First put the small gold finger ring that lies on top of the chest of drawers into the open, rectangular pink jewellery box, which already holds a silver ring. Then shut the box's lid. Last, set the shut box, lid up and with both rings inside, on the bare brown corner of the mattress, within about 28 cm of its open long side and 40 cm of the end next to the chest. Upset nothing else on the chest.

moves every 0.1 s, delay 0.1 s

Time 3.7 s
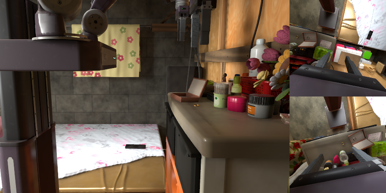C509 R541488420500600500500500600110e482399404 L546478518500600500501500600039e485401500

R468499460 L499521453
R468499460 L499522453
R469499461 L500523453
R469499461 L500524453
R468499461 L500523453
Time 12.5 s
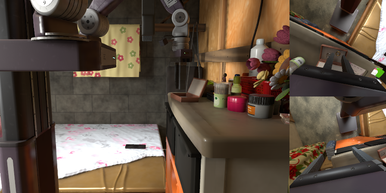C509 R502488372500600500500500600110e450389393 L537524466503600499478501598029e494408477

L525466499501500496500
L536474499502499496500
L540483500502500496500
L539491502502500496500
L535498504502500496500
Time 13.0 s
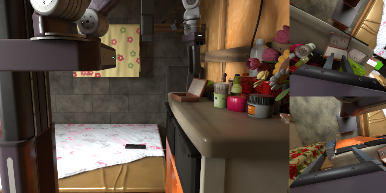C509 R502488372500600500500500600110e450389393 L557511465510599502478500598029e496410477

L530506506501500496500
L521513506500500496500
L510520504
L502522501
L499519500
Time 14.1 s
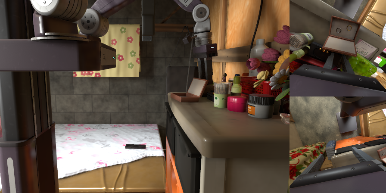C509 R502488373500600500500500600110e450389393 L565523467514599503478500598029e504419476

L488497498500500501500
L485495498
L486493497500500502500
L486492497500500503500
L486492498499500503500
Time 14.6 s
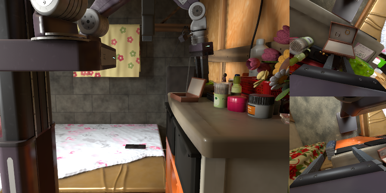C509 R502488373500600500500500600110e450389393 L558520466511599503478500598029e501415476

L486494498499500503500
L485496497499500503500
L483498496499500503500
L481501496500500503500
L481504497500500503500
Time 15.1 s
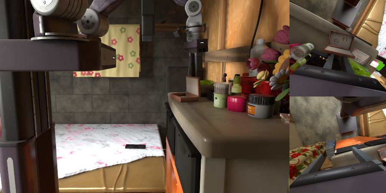C509 R502488373500600500500500600110e450389393 L551519464507600501478500598029e497411475

L483507497499500503500
L485509497
L486511498499500502500
L488513498499500503500
L490514498499500503500
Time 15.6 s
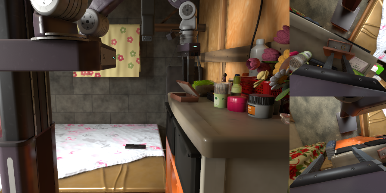C509 R502488373500600500500500600110e450389393 L543524462503600500478500598029e498412474

L492512499
L494510500
L495509500
L497508500
L498504500
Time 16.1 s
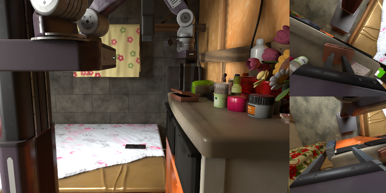C509 R502488373500600500500500600110e450389393 L540530462500600500478500598029e500414473

L499501500
hold
hold
hold
L499497501500503501540
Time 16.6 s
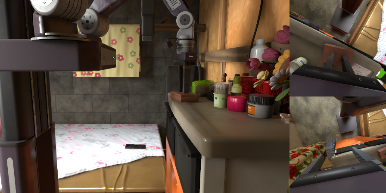C509 R502488372500600500500500600110e450389393 L540531462500600500478500598029e500414473

L500495501500506502540
L501494501500510503540
L501494501500514504538
L500496501499524503500
L500498501498535501500
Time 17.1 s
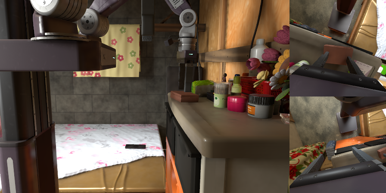C509 R502488372500600500500500600110e450389393 L541528462495600500503500600081e500415474

L499499501498543500500
L499499500498548500500
L499499500498549500500
L499500500497547500500
L499500501498542500500
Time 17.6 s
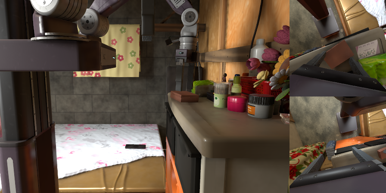C509 R502488372500600500500500600110e450389393 L541528462495600500571503570091e501415474

L499499501498535500500
L499499501499526500500
L499499501499518499500
L499500500499511500500
L499499500500505500500
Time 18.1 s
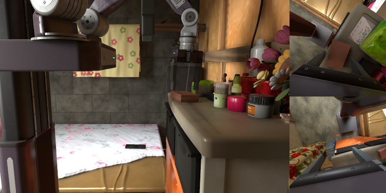C509 R502488373500600500500500600110e450389393 L541528462495600500597505524091e501415474

L499499501500502500500
hold
hold
hold
L499505500
L499510500
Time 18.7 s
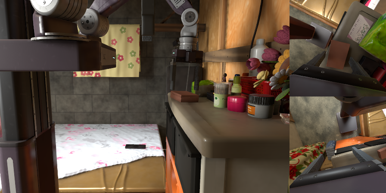C509 R502488373500600500500500600110e450389393 L541529462495600500597505522091e501416474

L498513501
L498513501
L498512501
L498510501500499499500
hold
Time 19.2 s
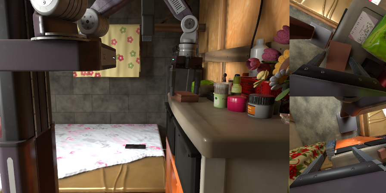C509 R502488373500600500500500600110e450389393 L540536462495600500597505522091e504419473

L499501500500500500500
hold
hold
L499499501500500500478
hold
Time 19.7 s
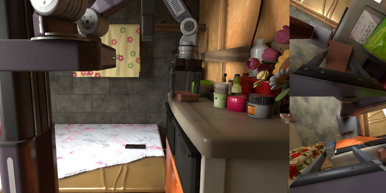C509 R502488372500600500500500600110e450389393 L540537462495600500597505523091e504420473

hold
hold
L499498500
L498491500500500499500
L497483501500499497500
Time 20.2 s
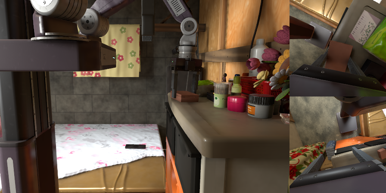C509 R502488373500600500500500600110e450389393 L540535462495600500597504523073e503419473

L493476503500499496500
L487474506500499497500
L478480515500501498500
L471489526500502500500
L470496537500502501500
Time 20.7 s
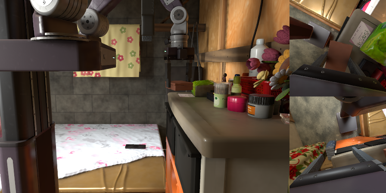C509 R502488372500600500500500600110e450389393 L532525468501600500598499522073e493407478

L473500545
L476502549501502501500
L477503549501502500500
L477503549501502500500
L477503549501502501500
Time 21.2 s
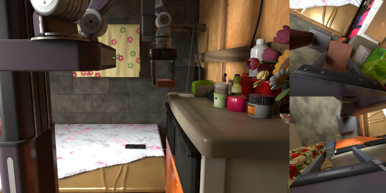C509 R502488373500600500500500600110e450389393 L519526493501600499598500519073e488402492

L478504549501502501500
L478507549502503500500
L479512548502503500500
L480518546501502501500
L482525543501502501500
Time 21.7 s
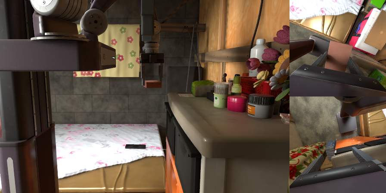C509 R502488373500600500500500600110e450389393 L508531518500600499599500514073e487404509

L483532540502503500500
L486538535502503500500
L489542529501503500500
L492546524
L493549520501502500500
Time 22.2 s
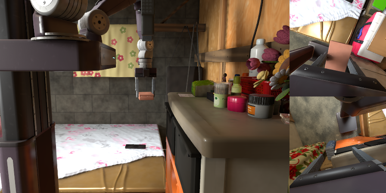C509 R502488373500600500500500600110e450389393 L502555536500600499600500509073e493422528

L494550516501503500500
L496551514
L496551514501502499500
L496551514501502499500
L496550514501502499500
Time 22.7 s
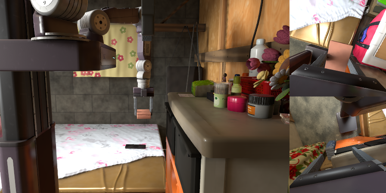C509 R502488373500600500500500600110e450389393 L499580544500600499600500505073e495448540

L495550514501502500500
L495551514501503500500
L496550514
L497547513501502499500
L497541511501502499500
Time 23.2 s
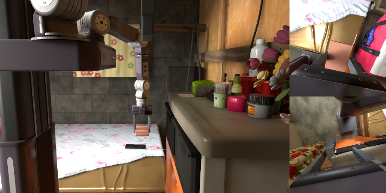C509 R502488373500600500500500600110e450389393 L497608552500600499600500501073e491475543

L497531508
L497521506
L498510503
hold
L500500499
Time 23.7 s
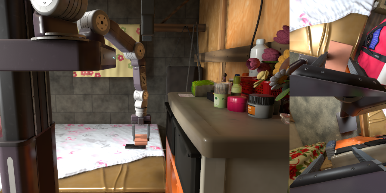C509 R502488373500600500500500600110e450389393 L496616554500600500600500500073e487486542

hold
hold
R499503499 L500501500
R499508499e500508500 L500506500e500508500
R500513499e499515500 L500513499e500513501
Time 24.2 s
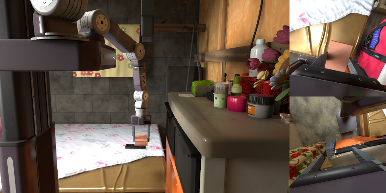C509 R502491373500600500500500600110e451390393 L497619554500600500600500500073e487488542

R500517499e499520500 L500518499e500519501
R500522499e501521500 L500522500e499523499
R499527499e503522499 L499526500e498528498
R499525499e502521499 L499524499e499525499
R500521499e500521500 L500520499e500521500
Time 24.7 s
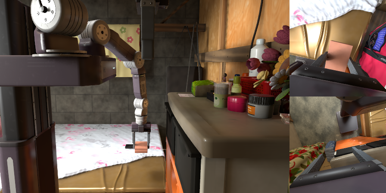C509 R502502373500600500500500600110e451401393 L496630554500600500600500500073e487500541

R500520499e499521500 L500519499e501520500
R499521499e500521500 L500520499e500521500
R499519499e499520500 L500519500e500520500
R500520499e500520500 L500519500e500520500
R500519499e500521500 L499518500e500519501
